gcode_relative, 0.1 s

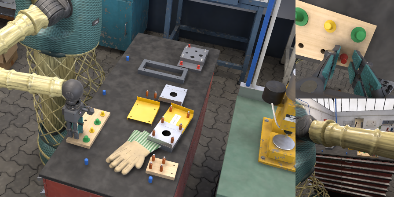R 539 -617 36, -1 0 -100, 21 -98 0, 30. Base. Camera 1363 -1543 1214, -36 69 -62, 86 50 7

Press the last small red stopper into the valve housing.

G4 P0
